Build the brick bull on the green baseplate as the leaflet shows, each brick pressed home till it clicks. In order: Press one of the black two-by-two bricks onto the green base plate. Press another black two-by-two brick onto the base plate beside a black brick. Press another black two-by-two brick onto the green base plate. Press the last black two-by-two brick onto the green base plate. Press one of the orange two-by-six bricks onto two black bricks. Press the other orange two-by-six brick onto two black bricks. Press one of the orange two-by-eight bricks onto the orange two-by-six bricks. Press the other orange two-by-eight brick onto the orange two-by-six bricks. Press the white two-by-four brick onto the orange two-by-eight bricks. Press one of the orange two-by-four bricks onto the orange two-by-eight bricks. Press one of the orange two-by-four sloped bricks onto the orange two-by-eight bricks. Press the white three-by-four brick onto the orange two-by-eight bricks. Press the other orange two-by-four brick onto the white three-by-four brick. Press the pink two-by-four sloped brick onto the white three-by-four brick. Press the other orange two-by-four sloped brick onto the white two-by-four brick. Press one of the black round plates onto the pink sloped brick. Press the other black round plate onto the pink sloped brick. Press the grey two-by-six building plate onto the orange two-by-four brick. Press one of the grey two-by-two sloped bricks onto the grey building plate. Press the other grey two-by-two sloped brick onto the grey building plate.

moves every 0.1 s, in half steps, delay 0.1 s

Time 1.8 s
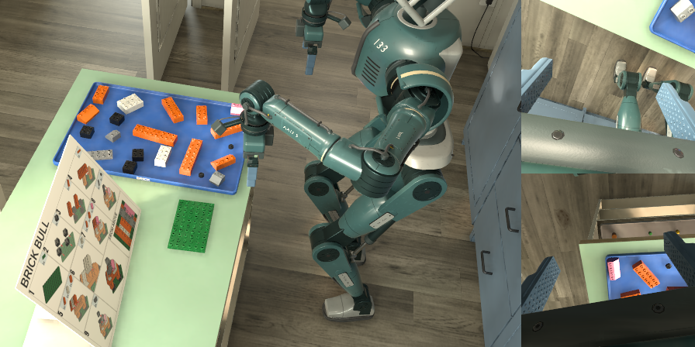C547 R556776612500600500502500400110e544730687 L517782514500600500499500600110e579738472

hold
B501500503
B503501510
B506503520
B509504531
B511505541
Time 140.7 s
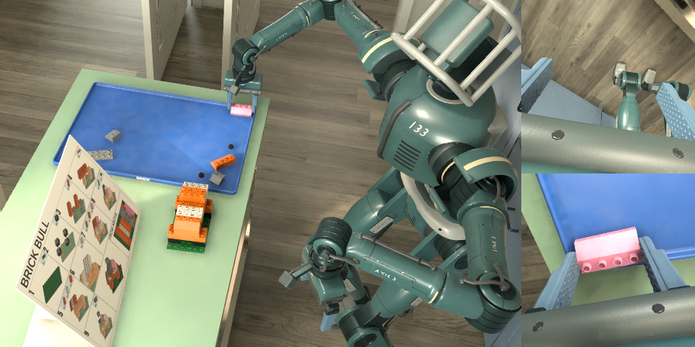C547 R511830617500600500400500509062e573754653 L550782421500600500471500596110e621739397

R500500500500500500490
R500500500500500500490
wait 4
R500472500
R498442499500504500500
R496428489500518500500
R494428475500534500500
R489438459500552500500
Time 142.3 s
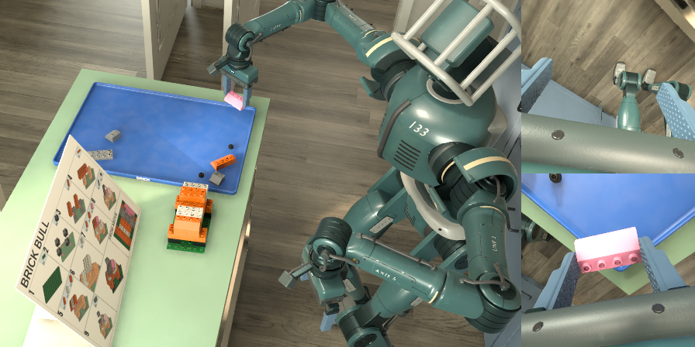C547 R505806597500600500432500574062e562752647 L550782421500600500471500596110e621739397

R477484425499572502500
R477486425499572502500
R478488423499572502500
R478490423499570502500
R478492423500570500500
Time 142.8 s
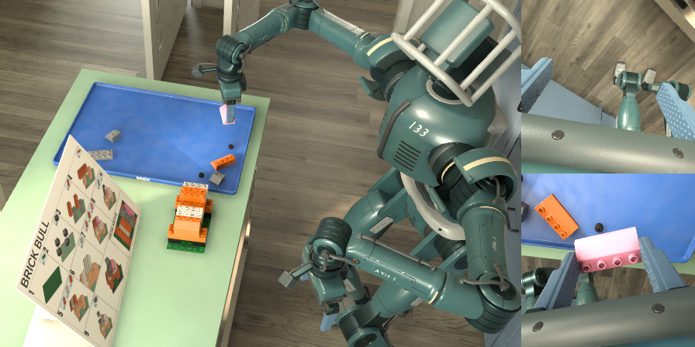C547 R500802579500600500484500599062e550753638 L550782421500600500471500596110e621739397

R478494423500570500500
R478496423499570502500
R476496422499572502500e457494437
R475496423499572502500
R477498425499570502500
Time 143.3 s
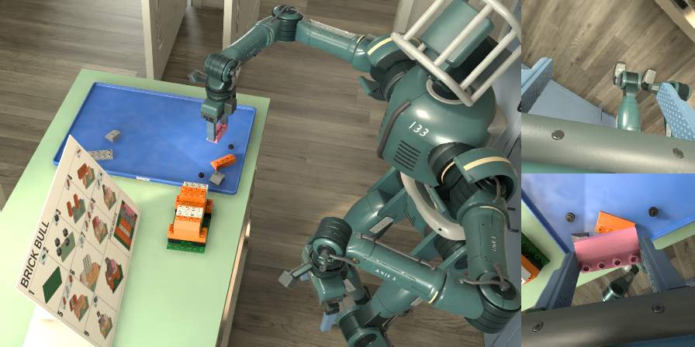C547 R494800557500600499552500585062e536753619 L550782421500600500471500596110e621739397

R478500423499570502500
R478498423500570500500
R478498423500570500500
R476500422500572503500
R476500422500572503500
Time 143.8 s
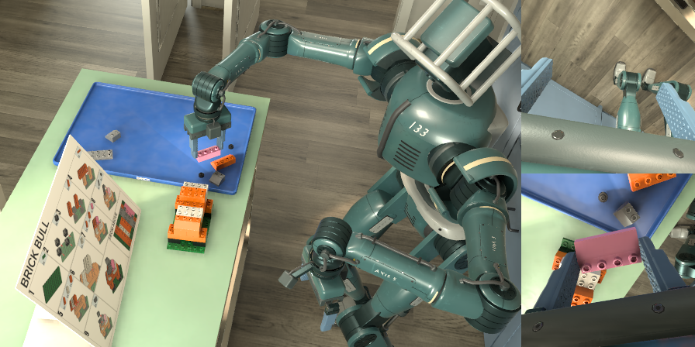C547 R488800536500600499593500537062e528753600 L550782421500600500471500596110e621739397

R478500423499568502500
R478500426499558502500
R481502433499546502500
R489510459499526502500
R495516486
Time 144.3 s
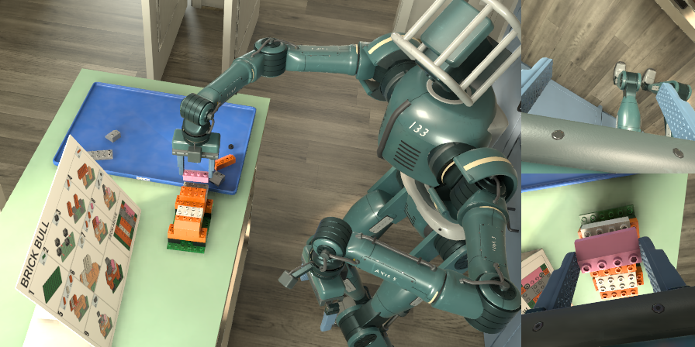C547 R483801519500600499600500491062e526753581 L550782421500600500471500596110e621739397

R499514502
R500504500500500500500
hold
hold
R500504507
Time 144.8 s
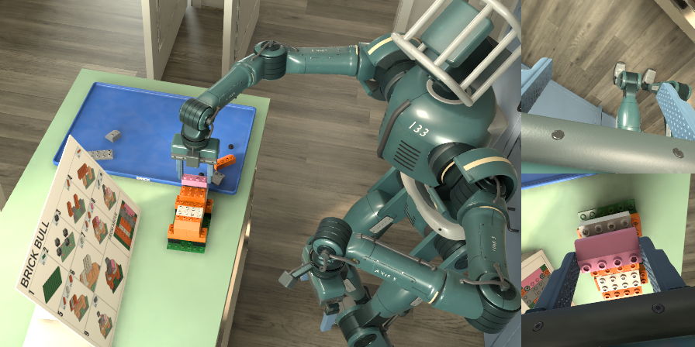C547 R483803519499600499600500490062e526754581 L550782421500600500471500596110e621739397

R500508510
R500516507498500499500
R500520503
R499522502
R500518500
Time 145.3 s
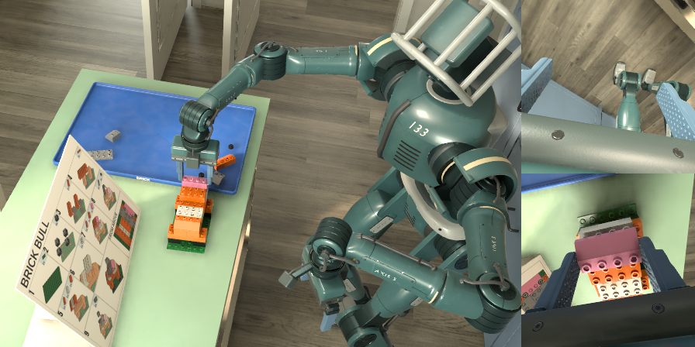C547 R483807520500600498600500490062e526756582 L550782421500600500471500596110e621739397

R500512497
R501506496
R500504497
R500504500
R500508500
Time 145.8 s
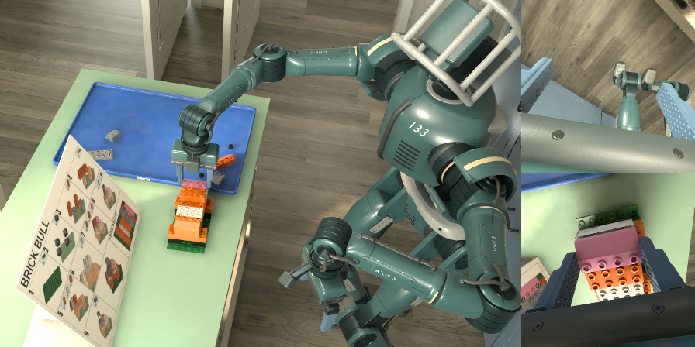C547 R483809520500600498600500490062e526757582 L550782421500600500471500596110e621739397

R500510500
R500514500
R500524500
R500532500
R500538500
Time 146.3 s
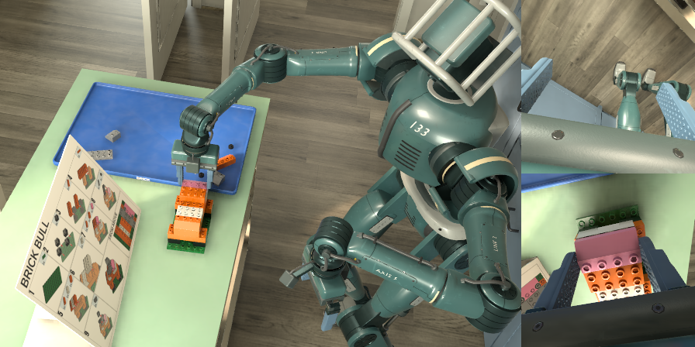C547 R483810520499600498600501490063e526758582 L551782421500600500471500596110e621739397

R500534500
hold
hold
R500518500
R500504500500500500510
R500500500500500500508
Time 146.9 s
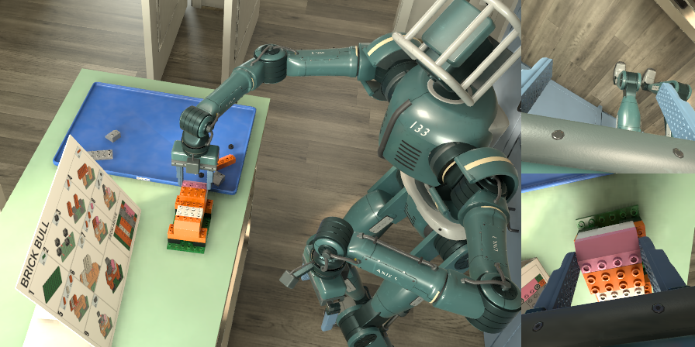C547 R483810520499600498600500490065e526758582 L551782421500600500471500596110e621739397

hold
hold
R500494500
R498478499
R502464504
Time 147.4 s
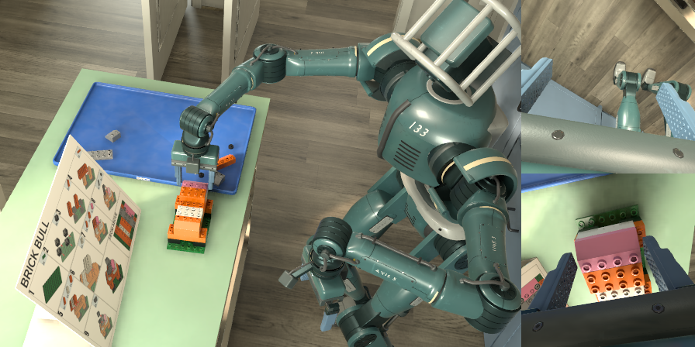C547 R483809520499600498600500490070e526758582 L550782421500600500471500596110e621739397

R514470531500492500500
R525486559500482500505
R530498576501472498500
R532506577501466498500
R533510575501464498500
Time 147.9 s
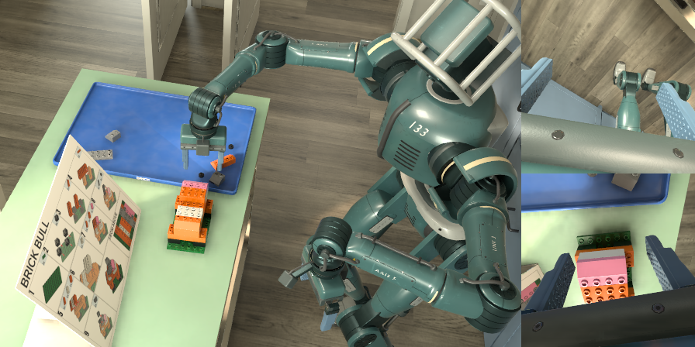C547 R489805534499600498600501508075e528756599 L550782421500600500471500596110e621739397

R533514575501464498500
R533520575501464498500
R530528573503464500500
R528540569503464500500
R525550559501466498500
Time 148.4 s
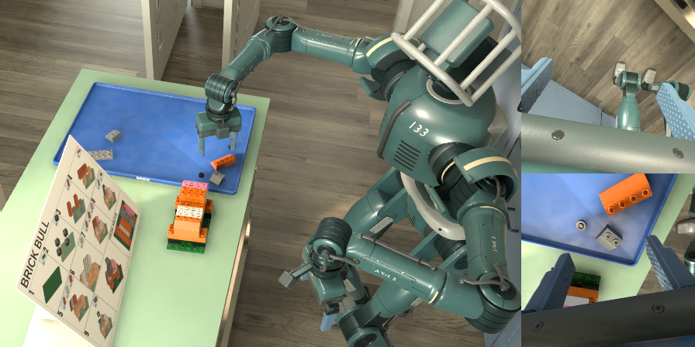C547 R497811553500600499591501541075e536758618 L550782421500600500471500596110e621739397

R519560544501470498500
R511564526501476498500e512514517
R506552512
R500532503502496501500
R500514500
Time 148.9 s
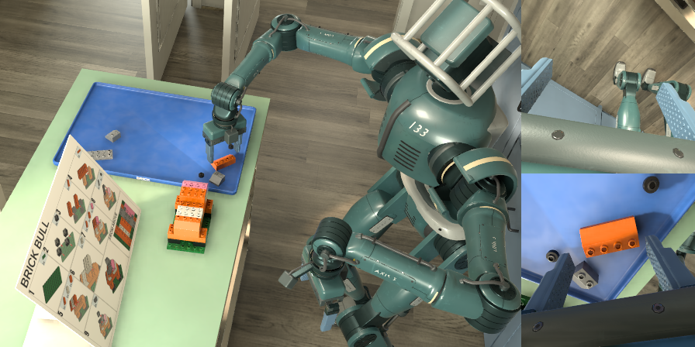C547 R500824560500600500583500556075e539761624 L550782421500600500471500596110e621739397

hold
R500500500
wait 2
R500506503
R502510507
R502510507
R500508503
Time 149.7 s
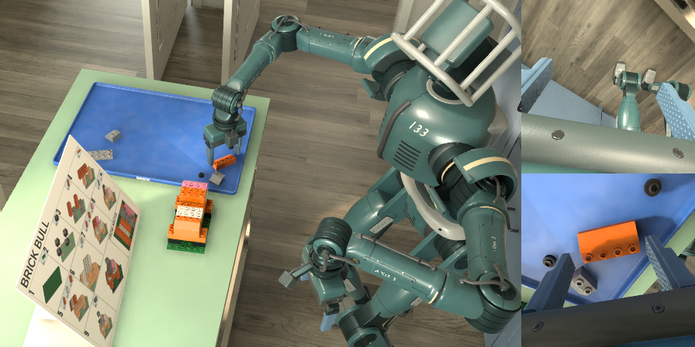C547 R500826561500600500583500556075e540763624 L550782421500600500471500596110e621739397

R500514500
R500522500
R500520500
R500512500
hold
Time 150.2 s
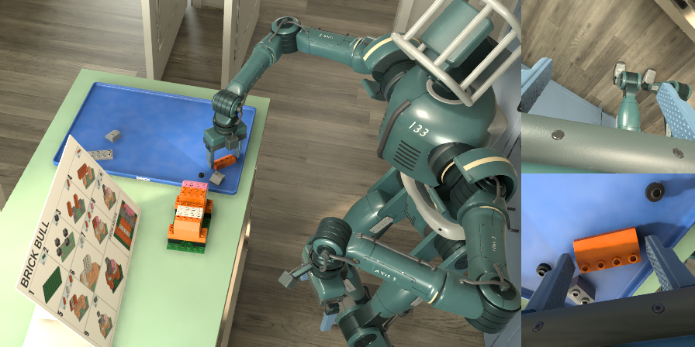C547 R500830561500600500583500556075e540764624 L550782421500600500471500596110e621739397

R500502500
R498500499498500499460
R500500500498500499460
R500500500500500500460
R500500500500500500460
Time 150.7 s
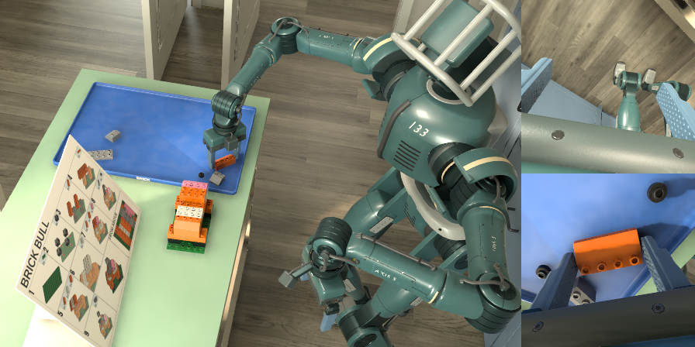C547 R500831561500600500583500556063e540764624 L550782421500600500471500596110e621739397

R500500500500500500490
R500500500500500500490
R500500500500500500490
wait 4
R500474500
R501448498500498500500
R498434496500484500500
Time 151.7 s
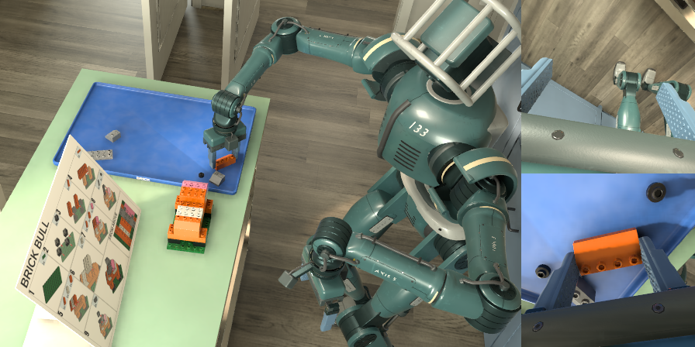C547 R500829561500600500583500556062e540764624 L550782421500600500471500596110e621739397

R496436489500464500500
R491442476500446500500
R488448466500434500500
R485456456501428498500
R483462450500428500500
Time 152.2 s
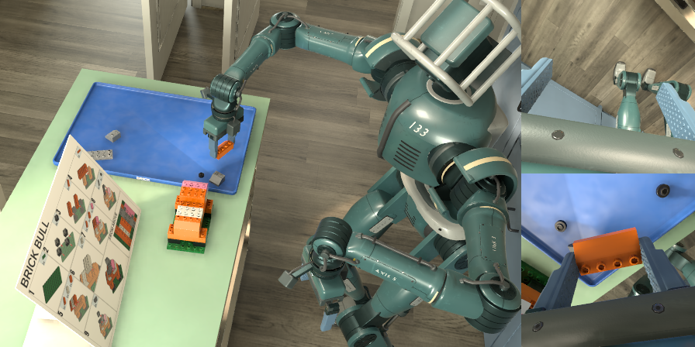C547 R498812555500600500552500585062e536758619 L550782421500600500471500596110e621739397

R482470444500428500500
R481476443500428500500
R481480443500428500500e478486446
R479484442500428500500e479486442
R480488440500428500500e482484441
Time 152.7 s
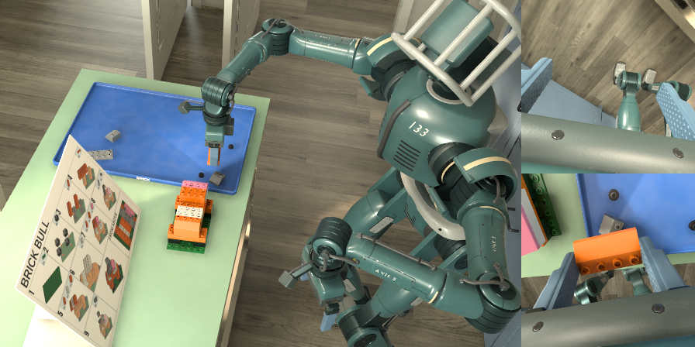C547 R494805542500600500495500600062e531755608 L550782421500600500471500596110e621739397

R480488440500426500500e483488437
R479488439500426500500
R479492439500428500500
R480494437500426500500
R480496440500428500500
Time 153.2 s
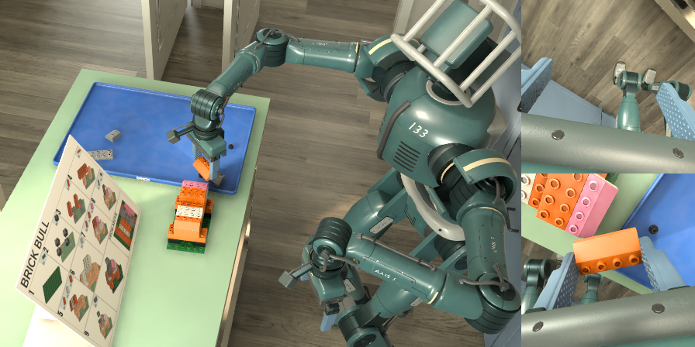C547 R488802524500600500430500571062e526752587 L550782421500600500471500596110e621739397

R480496440499428502500
R479496439499428502500
R479498439500438500500
R482500444500454500500
R489510464500474500500
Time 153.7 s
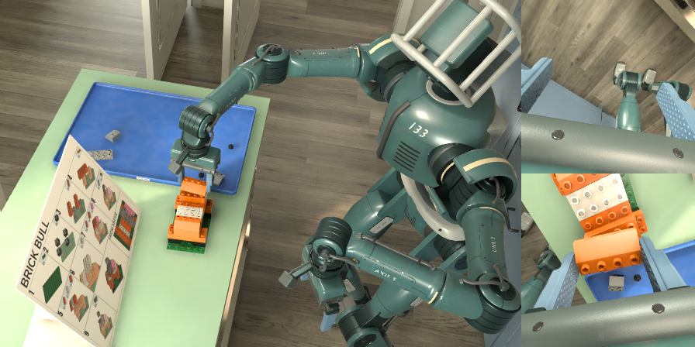C547 R483801510500600500402500522062e527751571 L550782421500600500471500596110e621739397

R495516486500490500500
R498514499
hold
hold
hold
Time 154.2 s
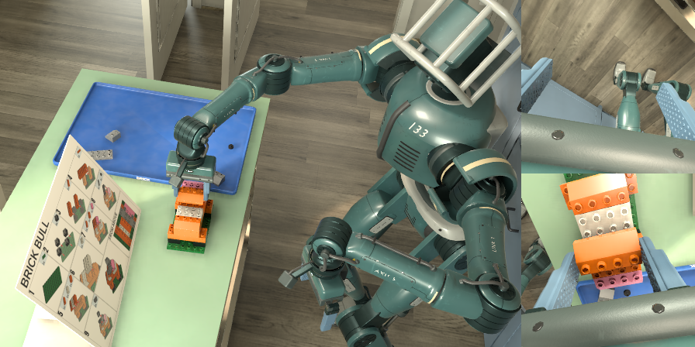C547 R482804505500600500401500510062e528752564 L550782421500600500471500596110e621739397

R498504499 Le500486500
R496508495
R498516493
R500526497
R500524500
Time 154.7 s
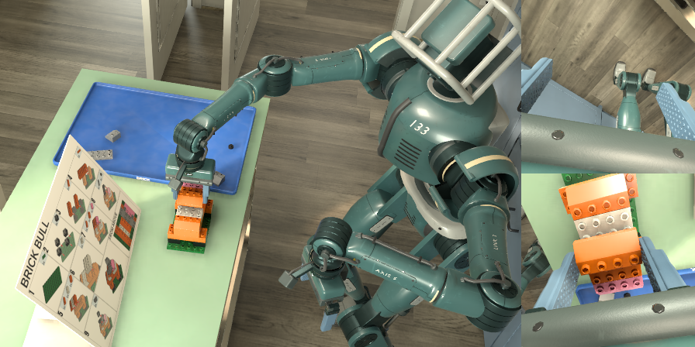C547 R481807504500600500401500510062e529752562 L550782421500600500471500596110e622738397

R500518503
R500510503
R500506503
R500504503
R500504503
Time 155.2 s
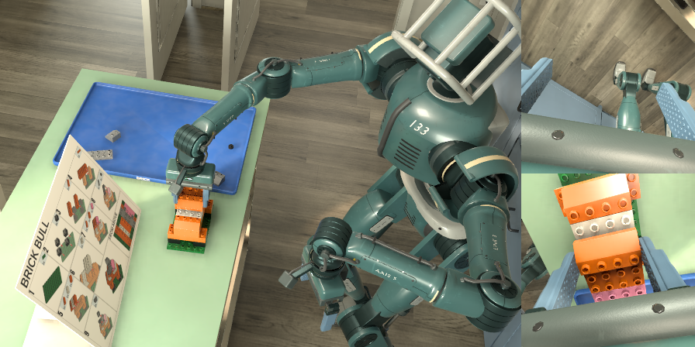C547 R482810504500600500401500510062e529754563 L550782421500600500471500596110e622738397

R499508502
R500510500
R500516500
R500524500
R500532500500498500500
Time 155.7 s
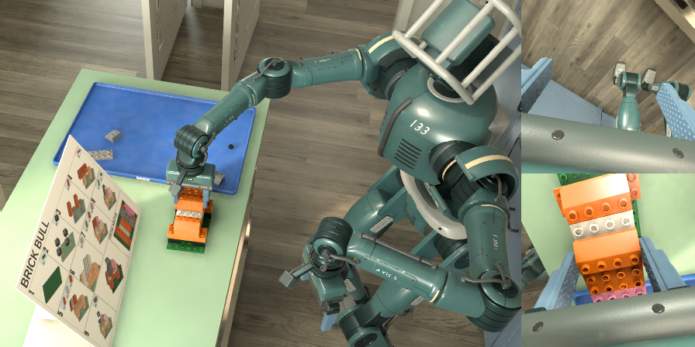C547 R482810504500600499401500510062e529754563 L551782421500600500471500596110e622737397

R500538500
R500536500
hold
hold
R500518500500500500500
R500504500500500500510
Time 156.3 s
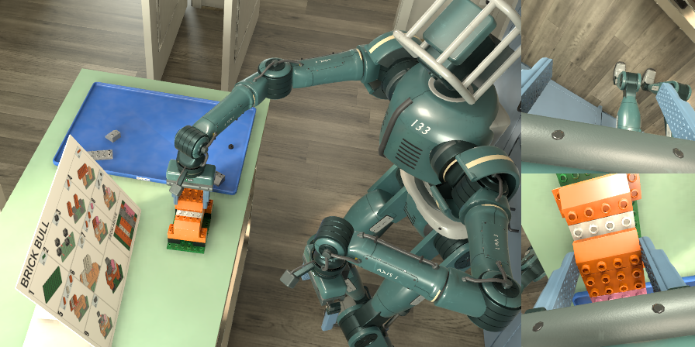C547 R481811504499600499400500510062e529755564 L551782421499600500471500596110e622738397

R500500500500500500508
hold
hold
R500494500
R500476500
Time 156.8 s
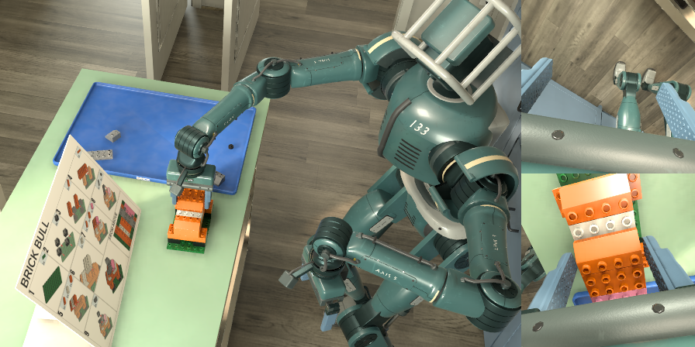C547 R482811504499600499401500510070e528755564 L551782421500600500471500596110e622738397

R504458505500502500500
R519464537500510500500
R536486575500518500500
R538502599500528500500
R530510603501534498460
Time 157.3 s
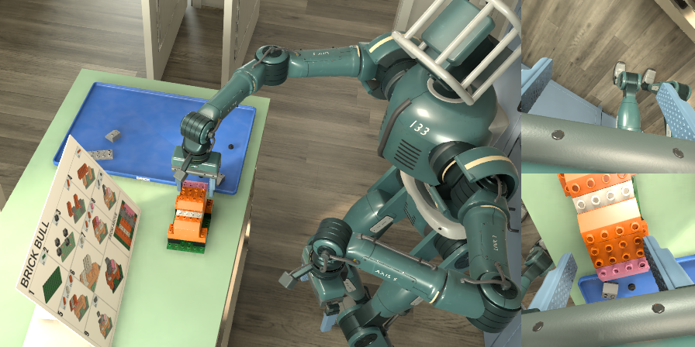C547 R486805515499600499402499519070e526752583 L550782421500600500471500596110e622738397

R514518604501536498460
R500528606500538497460
R487544600500538497460
R479556587501536498466
R481566558503530500500
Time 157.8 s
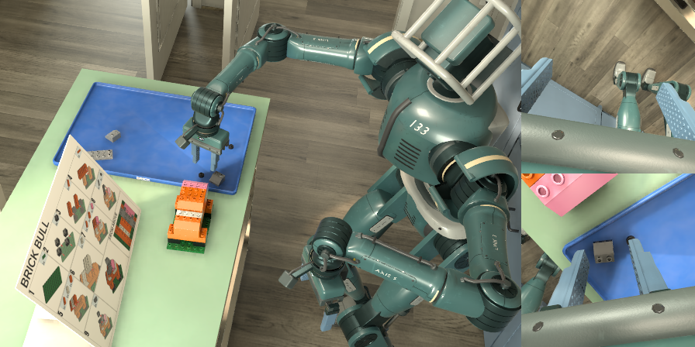C547 R487812542500600499414500550034e530756605 L550782421500600500471500596110e622738397

R487566533500524500500
R495552514500514500500
R498532506
R500514500
hold
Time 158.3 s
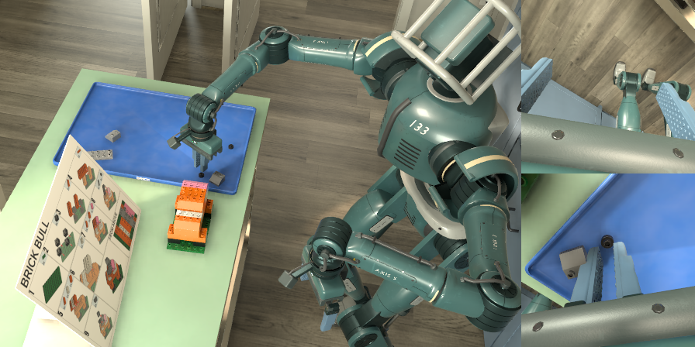C547 R485825548500600500422500563013e531761607 L550782421500600500471500596110e622738397

hold
R501506498
R502512497
R501514498
R500512500
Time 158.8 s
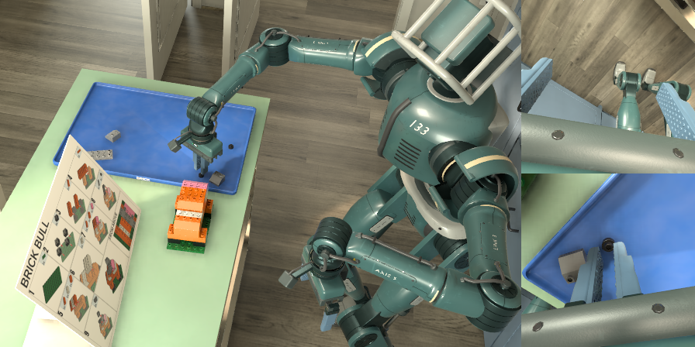C547 R485827548500600500422500562013e531762606 L550782421500600500471500596110e622738397

R500516500
R500522500
R500522500
R500516500
R500508500
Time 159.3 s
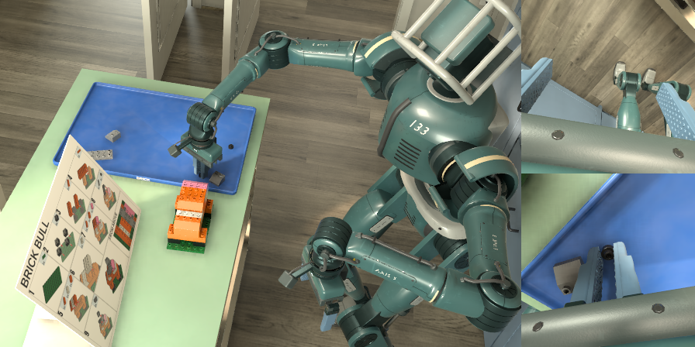C547 R485831548500600500422500562013e531764606 L550782421500600500471500596110e622738397

hold
hold
R500504500
R500502500500500500487
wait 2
R500502500
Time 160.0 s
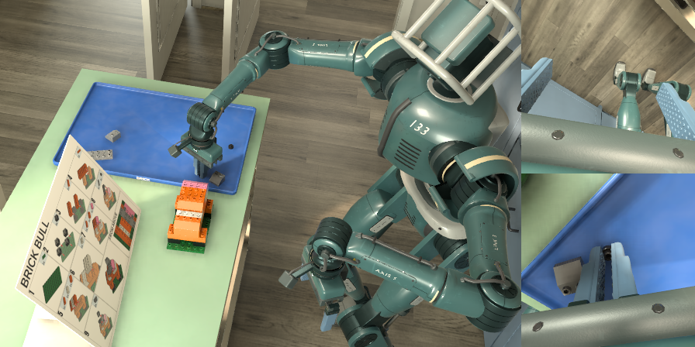C547 R485831548500600500422500562008e531764606 L551782421500600500471500596110e622738397

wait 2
R500474500
R500444500500498500500
R500422493500492500500
R501420486501482498500
R503424470501472498500
